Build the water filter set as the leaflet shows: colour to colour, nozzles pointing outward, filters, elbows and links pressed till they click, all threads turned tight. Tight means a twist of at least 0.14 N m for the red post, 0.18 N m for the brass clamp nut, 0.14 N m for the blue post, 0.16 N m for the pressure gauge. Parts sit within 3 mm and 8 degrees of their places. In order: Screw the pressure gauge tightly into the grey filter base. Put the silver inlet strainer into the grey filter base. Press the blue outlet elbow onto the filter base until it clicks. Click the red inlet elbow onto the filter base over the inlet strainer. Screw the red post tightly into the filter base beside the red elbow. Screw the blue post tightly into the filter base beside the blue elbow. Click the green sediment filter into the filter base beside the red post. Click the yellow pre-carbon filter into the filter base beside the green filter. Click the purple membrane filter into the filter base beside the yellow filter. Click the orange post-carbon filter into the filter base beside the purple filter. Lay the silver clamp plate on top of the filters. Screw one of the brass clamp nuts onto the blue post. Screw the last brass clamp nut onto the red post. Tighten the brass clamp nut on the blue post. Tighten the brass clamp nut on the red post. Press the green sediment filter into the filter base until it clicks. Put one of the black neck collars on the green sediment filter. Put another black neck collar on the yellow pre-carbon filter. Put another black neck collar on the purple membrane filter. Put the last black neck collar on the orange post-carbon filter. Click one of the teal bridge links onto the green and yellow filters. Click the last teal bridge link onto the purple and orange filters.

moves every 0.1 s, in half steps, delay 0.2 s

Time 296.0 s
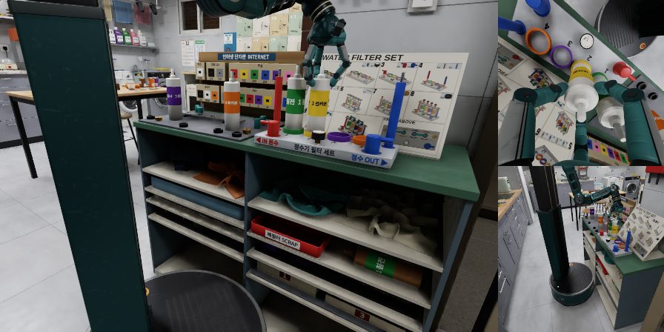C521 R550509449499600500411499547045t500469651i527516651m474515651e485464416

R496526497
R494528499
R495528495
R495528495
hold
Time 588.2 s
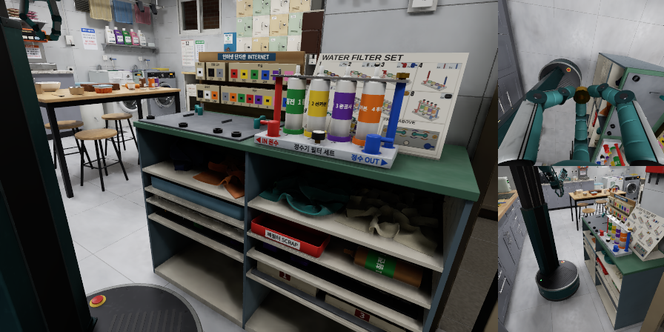C521 R353482476500600500584500555020t500482651i518510651m486508652e400444430

R510498501t501514494i479486487m520493490 B554497441
Rt501514494i479486487m520493490 B561496434
R500498498t501514493i479486487m520493490 B566496428
Rt501514493i479486487m520493490 B568495425
Rt501514493i479486487m520493490 B570495423
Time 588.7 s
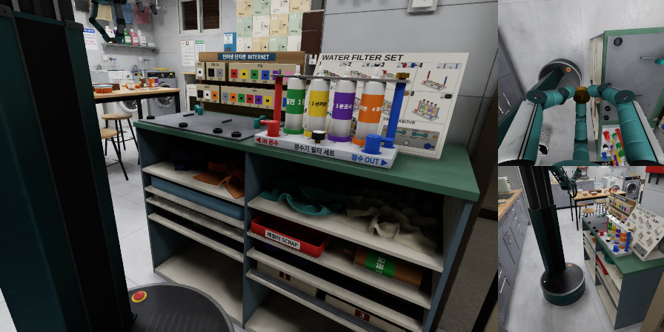C521 R401482486500600500593500537020t500481652i517510651m486508652e436444432

R504498497t501514493i479486487m520493489 B570495423
Rt501514493i479486487m520493489 B569495426
Rt501514493i479486487m520493489 B565495427
Rt501514493i479486487m520494490 B561496434
Rt501514493i479486487m520494490 B555496441
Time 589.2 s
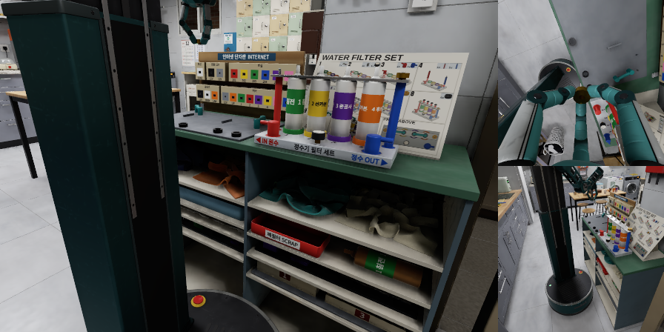C521 R468482483499600500600501510020t500481652i517510651m486508652e487444421

Rt501514493i479486487m520494490 B547497449
Rt501514493i479486487m520494490 B539498458
R494500501t501514493i479486487m520494490 B529498470
R492500503t501514493i479486487m520494490 B520499480
Rt501514493i479486487m520494490 B509499491
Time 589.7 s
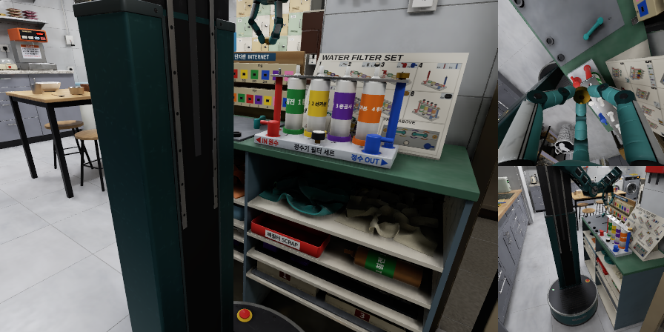C521 R517482468499600500599501489020t500481652i517510651m486508652e522444404

R491500504499500498500t501514493i479486487m520494490
R493502505t501514493i479486487m520494490
Rt501514493i479486487m520494490
Rt501514493i479486487m520494490
Rt501514493i479486487m520494490
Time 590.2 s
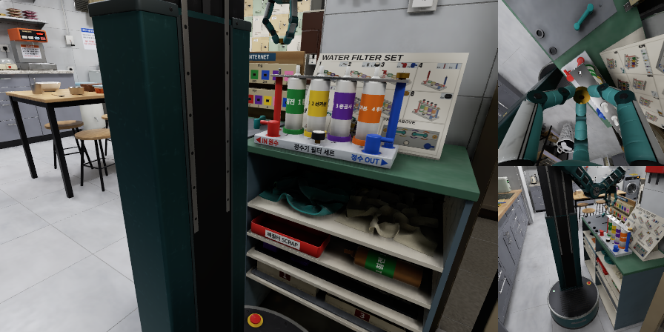C521 R524482464500600500599500485020t500481652i517510651m486508652e527444400

Rt501514493i479486487m520494490
Rt501514493i479486487m520494490
Rt501514493i479486487m520494490
Rt501514493i479486487m520494490
Rt501514493i479486487m520494490
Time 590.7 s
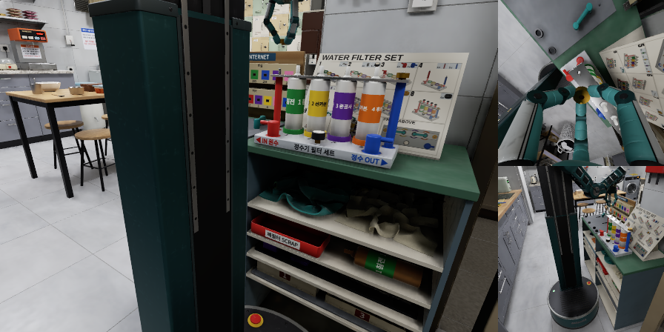C521 R525482464500600500599500485020t500481652i517510651m486508652e527444400

Rt501514493i479486487m520494490 B500500500
R500496500500502500500t501514493i479486487m520494490
R498504501t501514493i479486487m520494490
R495524506500498500500t501514493i479486487m520494490
R492538506500496500500t501514493i479486487m520494490
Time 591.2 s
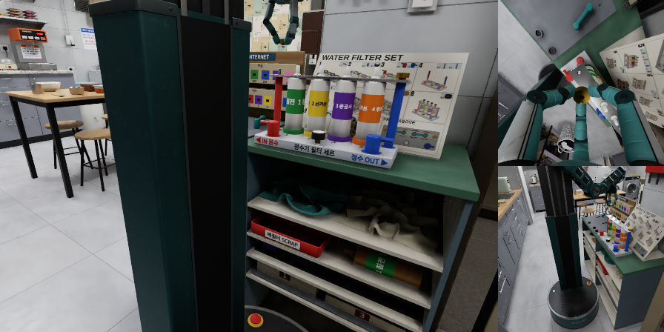C521 R524482464500600500599500484020t500481652i517510651m486508652e527444400

R493536505t501514493i479486487m520494490
R498526501t501514493i479486487m520494490
Rt501514493i479486487m520494490
Rt501514493i479486487m520494490
Rt501514493i479486487m520494490
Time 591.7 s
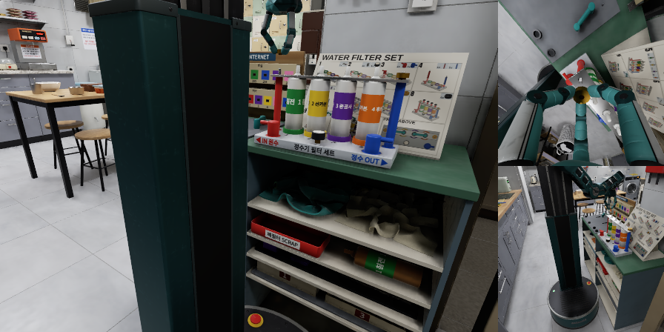C521 R523489466500600500599500486020t500481652i517510651m486508652e527444400

R500500500t501514493i479486487m520494490
Rt501514493i479486487m520494490
Rt501514493i479486487m520494490
Rt501514493i479486487m520494490
Rt501514493i479486487m520494490
Rt501514493i479486487m520494490
Rt501514493i479486487m520494490
R498502501t501514493i479486487m520494490
R498508501t501514493i479486486m520494490
R497514499t501514493i479486486m520494490
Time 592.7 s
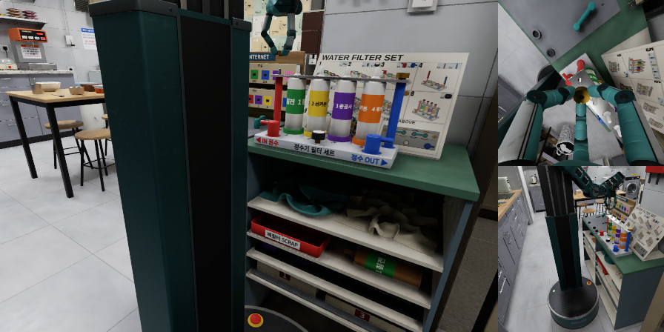C521 R523490466500600500599500486020t500481652i517510651m486508652e527444400

R497522499t501514493i479486487m520494490
R499524498t501514493i479486487m520494490
R499522498t501514493i479486487m520494490
R500518500t501514493i479486487m520494490
R500514500t501514493i479486487m520494490
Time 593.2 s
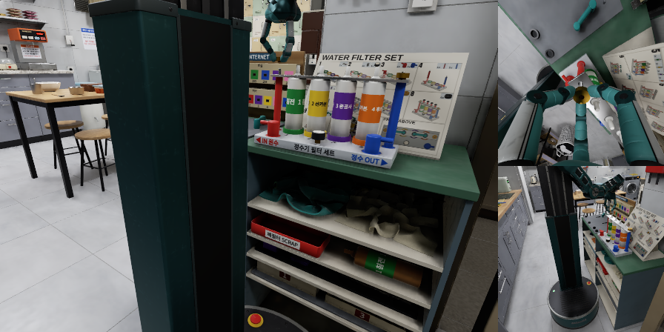C521 R523494466500600500599500486020t500481652i517510651m486508652e526445399

R500510500t501514493i479486487m520494490
R500508500t501514493i479486487m520494490
R500506500t501514493i479486487m520494490
R500506500t501514493i479486487m520494490
Rt501514493i479486487m520494490
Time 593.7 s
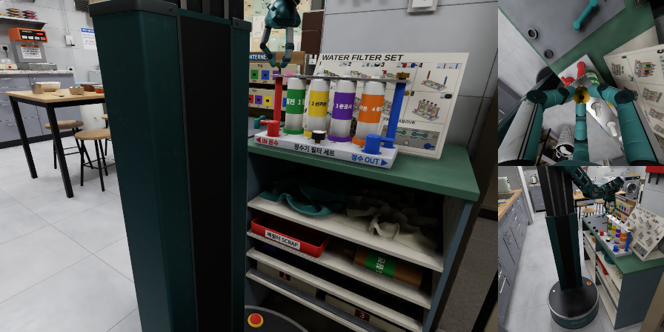C521 R523498466500600500599500486020t500481652i517510651m486508652e526445399

R500504500t501515492i477485485m521494488
Rt501514493i479486487m520494490
Rt501514493i479486487m520494490
Rt501514493i479486486m519494490
Rt501514493i479486486m520494490
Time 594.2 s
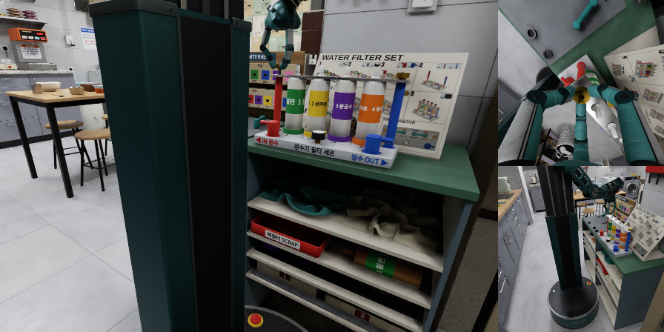C521 R523499466500600500599500486020t500482652i517510651m486508652e526445399

Rt501514493i479486487m520494490
Rt501514493i479486487m520494490
Rt501514493i479486486m520494489
R500500500t501514493i479486486m520494489
R500506500t501514493i479486486m520495490
R500510500t501514493i479486486m520495490
R500510500t501514493i479486486m520495490
R500508500t501514493i479486487m520495490
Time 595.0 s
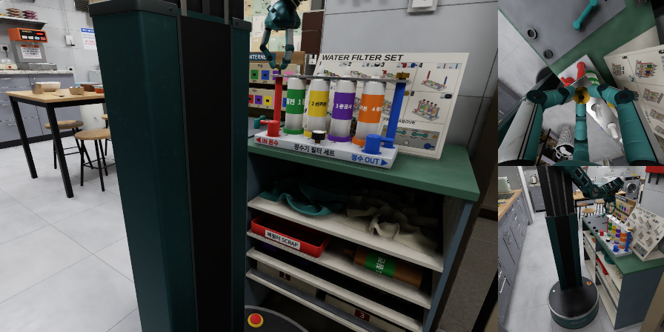C521 R523499466500600500599500486020t500482652i517510651m486508652e526445399

R500508500t501514493i479486487m520495490
Rt501514493i479486486m520495490
Rt501514493i479486486m520495490
Rt501514493i478486486m520495490
Rt501514493i478486486m520495490
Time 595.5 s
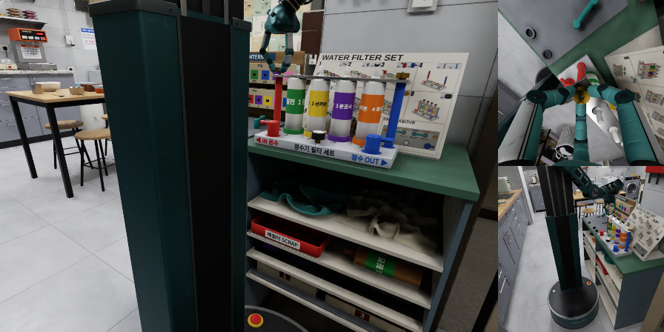C521 R523501466500600500599500486020t500482652i517510651m486508652e526445399

Rt501515492i477485485m521494488
Rt501517491i475483483m524492486
Rt501517491i475484483m523492487
Rt501514493i479486486m519495490
Rt501514493i478486486m519495490
R500502500500518500500t501514493i478486486m519495490
R500502500500564500500t501514493i478486486m520495490
R498502501500604500500t501515493i477485485m521494489
R498502501500620500500t501517491i475484483m524492487
R498502501500624500500t501519489i472482480m526491484
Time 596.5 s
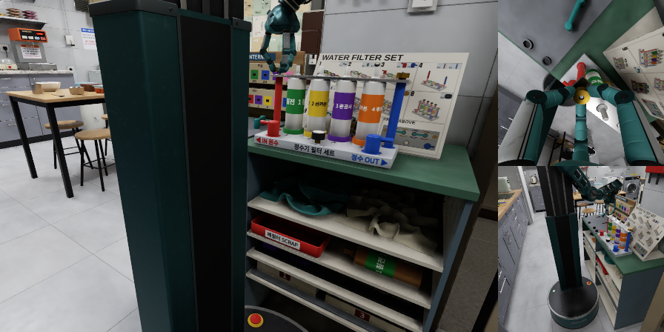C521 R523501466500600500591500458020t500481651i517510651m486508652e525448396

R498502501502624499500t501520489i471482479m527490483
R498500501502604499500t501513494i481488489m517494491
R498500501502558499500t500502500i497498499m503499499
Rt500499500i501500500m499500500
R500502500500502500500t500498500i501501500m499501500
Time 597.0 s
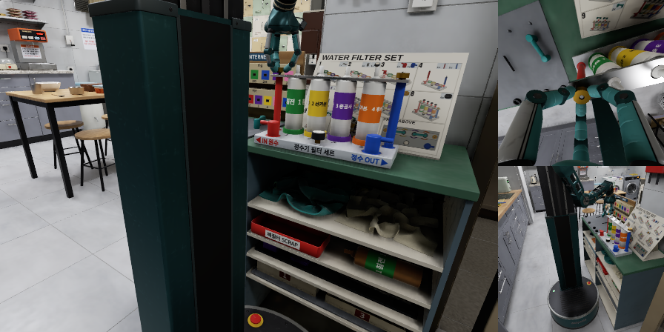C521 R522501466500600500513500401020t500482651i518510651m486508652e519456384

R502502499498482501500t500498500i501501500m498501500
R503498501498436501500t500498500i501501500m498501500
R504496502500396500500t500496500i503502500m497502500
R504496502500378500500i501501500
R503498501500376500500t500498500m497502500
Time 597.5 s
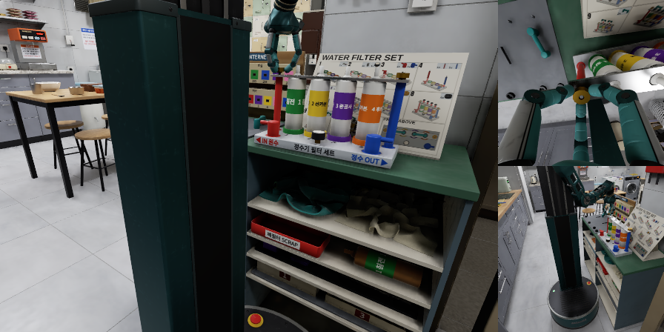C521 R522501466500600499538499408027t500478652i520512652m482510652e519455385

R501498502501376502500t500499500m496502500
R499500503501376502500i501500500
R499498503501376502500t500499500
R498498501500378500500t500503501i497498501m504498500
R498498501500380500500
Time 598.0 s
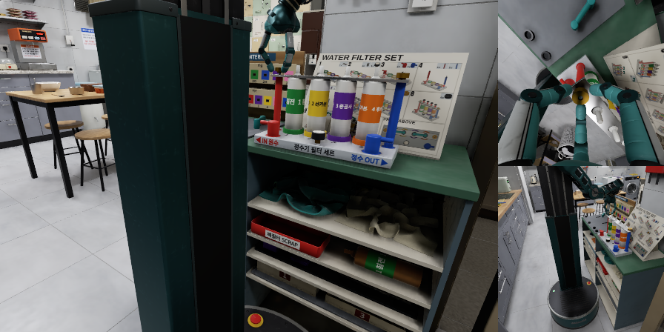C521 R523501466500600500600500494034t500475652i522512652m478513652e526445399

R497500499498394501500t500504500
R499498498498438501500i498499499m502499499
R499500498498494501500t500509497i490494495m510494496
R502502499500556500500t500516493i480489489m520489489
R502500499502602499500t500513494i484491492m518490491
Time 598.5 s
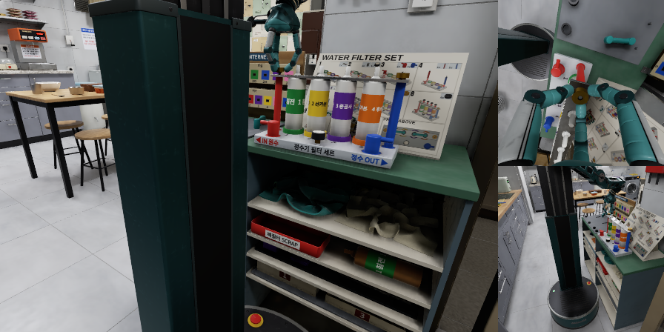C521 R523500466500600500573500568026t500478652i518510652m481511652e526427415

R501500497500622500500t500514493i484491491m519489489
R501500497500626500500t500516492i482490489m521488487
R501500497500624500500t500518491i479488487m523486485
R499500498500624500500t500519490i477487485m526485483
R499500498501626502500
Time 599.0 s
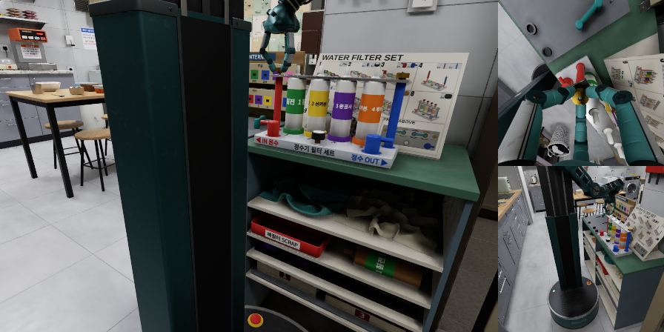C521 R523501466501600499598499483021t500481652i515509651m483510652e526443401

R498498497503626501500t500513494i484491491m518490490
R498498497502626499500t500503499i496498498m504497498
R497498499502596499500t500499500i501500500m499500500
R497500499502506499500t500499500i501501500m499501500
R497502499502422499500t500498500i501501500m499501500
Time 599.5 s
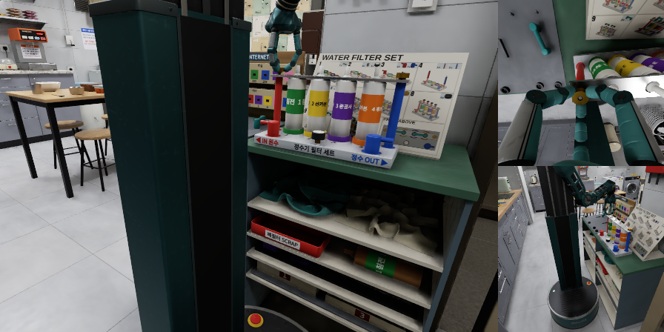C521 R523501466499600499529499404022t500480652i516509651m482510652e520455386

R500502500500382500500t500498500i501500500m498501500
R501500502500376500500t500497499i502501499m497502500
R501498502501376502500
R499498503501376502500t500499500
R499498503500376500500t500499500i502501500
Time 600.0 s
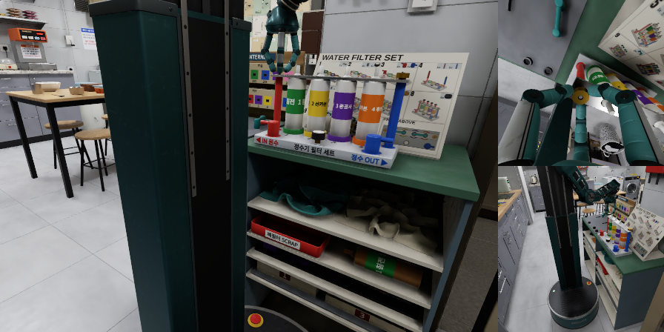C521 R523501466501600499586499450029t500477652i519511651m480512652e524451392

R499500503500378500500t500501501i500500501m503498500
R500500500500380500500t500503501i499499502
R499498498498392501500
R499498498498434501500t500504500i497498500m503498500
R497498499498476501500t500506498i493496497m507496498
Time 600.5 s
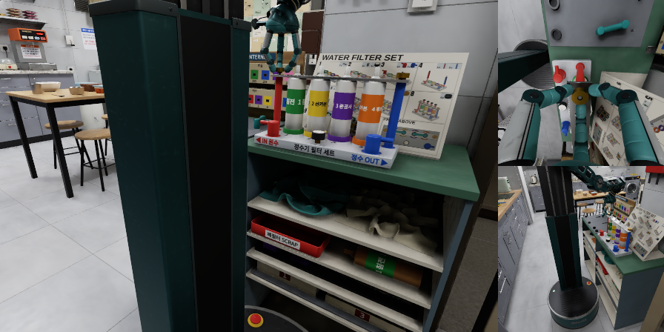C521 R523501466500600500584499554028t500477652i520511652m481511652e526434410

R499500498500496500500t500514493i482490490m518490490
R499500498t500519490i477487485m524486485
Rt500515493i482490490m519489489
hold
R499498498500512500500
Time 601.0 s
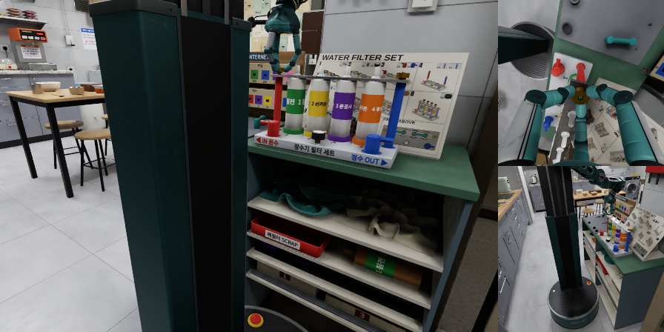C521 R523501466500600500572500569021t500481652i516509651m484509651e526426415

R500500500500556500500
R500500500500598500500t500516492i482489489m520488488
R500500500502620499500t500515493i483490490m519489489
R500500500502624499500t500517492i481489489m521487487
R499500498500624500500t500519490i478487486m524486484
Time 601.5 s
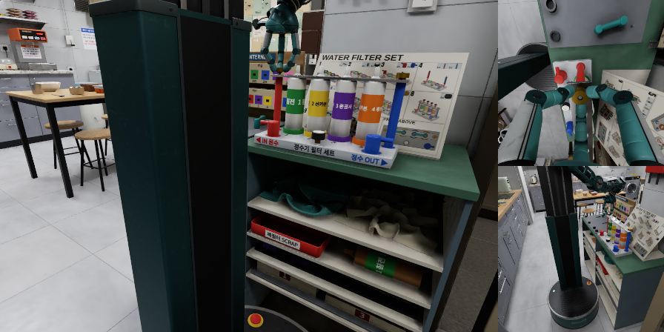C521 R523501466500600500596500529021t500481652i515509651m484509651e527434409

R499500498501624502500t500521489i476486484m526485482
R499500498501624502500
R497498499500624500500t500515493i483490490m519489489
R498498501500624500500t500504498i495497497m506497497
R498498501502602499500t500499500i501500500m499500500
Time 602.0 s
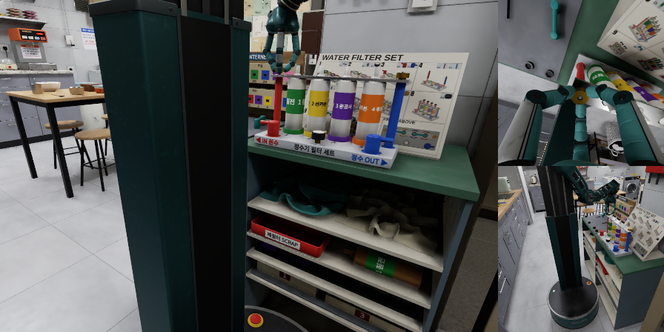C521 R523501466500600499568500426020t500481652i515509651m484509651e524452391

R498500501502514499500t500499500i501501500m499501500
R498500501499428498500t500498500i501501500m499501500
R501500502499384498500t500498500i501500500m498501500
R501500502500376500500t500497500i502501500m497502500
R501500502501376502500
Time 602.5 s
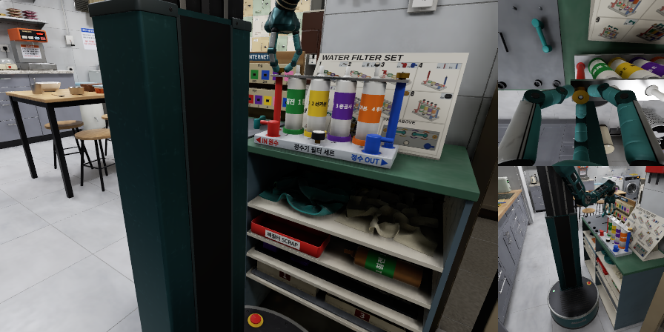C521 R523501466500600499554499416026t500478652i518511652m482510652e521455386

R501500502501376502500
R498500501500376500500t500499500i502501500m498501500
R498498501500376500500t500502501i498499501m502499501
R499498503498378501500t500504501i497498501
R500498500498388501500t500505500m503498500
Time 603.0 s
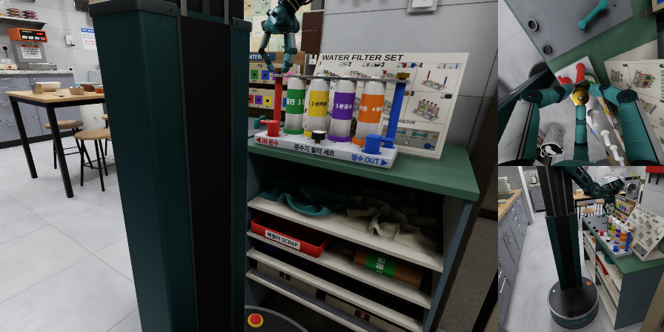C521 R523501466501600500599499512032t500475652i521512652m479512652e526443402

R499498498498430501500t500503499i497498499m503498499
R498500497500480500500t500510495i488493494m512493494
R500500500500542500500t500517492i480488488m521488488
R502500499500592500500i482490490m520489489
R502500499500616500500i483490490
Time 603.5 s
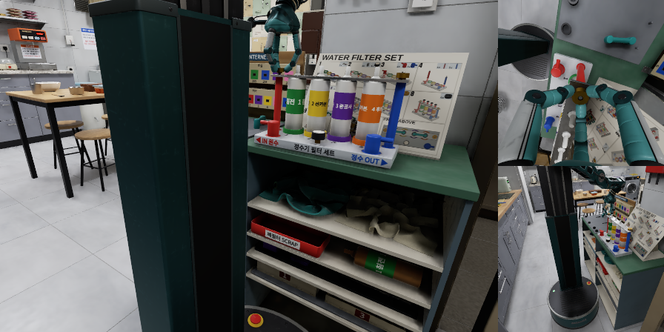C521 R523501466500600500575500566023t500480652i516509652m482510652e526426415

R502500499500622500500t500516492i481489488m520488488
R500500500500624500500t500518491i479488486m522487486
R500498500502624499500t500520490i477487484m525486484
R499498498502624499500t500520489i476486483m526485483
R499498498500624500500t500517492i480488488m522488487
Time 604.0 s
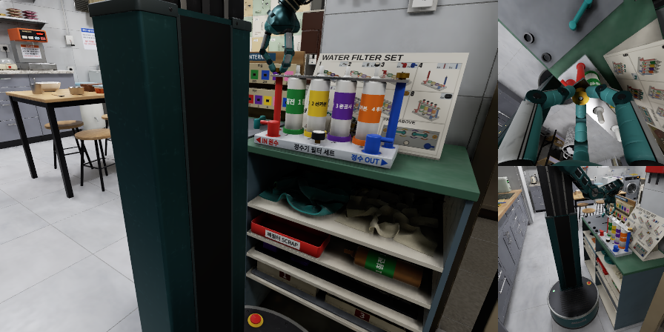C521 R523501466500600499595500467021t500481652i515509651m483510652e526445398

R499498498500624500500t500506497i492495496m509495496
R500498500502614499500t500499500i501500500m499500500
R497498499503534501500t500499500m499501500
R497500499500442500500t500498500i501501500m499501500
R502502499500390500500t500498500i501500499m498501500
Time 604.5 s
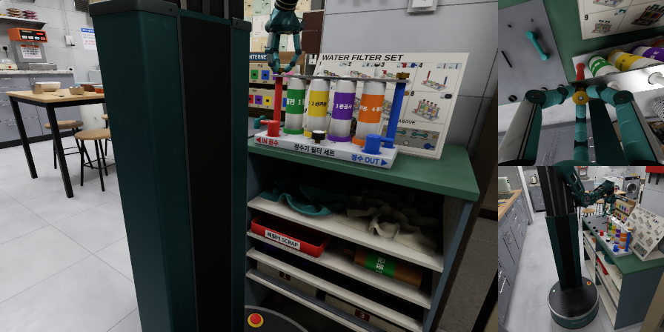C521 R523501466500600500521500402024t500480652i517510652m482511652e519455385

R501502502500376500500t500496500i502501499m497502500
R499500503499374503500t500497500m498501500
R499498503498376501500i502501500
R500498500500376500500i503501501m499501500
R500500500501376502500t500501500i501500501m501499500
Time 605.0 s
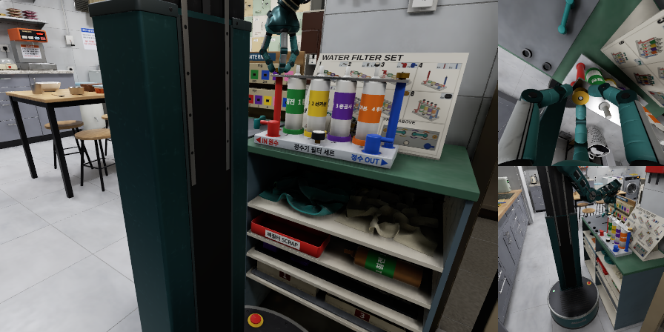C521 R523501466500600499593500464031t500475652i519511651m479512652e525449394

R500500500501378502500t500504500i498499501m503498500
R498498501500384500500
R497498499498420501500t500504500i496498500m503498500
R497498499498466501500t500501500i497499499m502499499
Rt500507497i490494495m510494495
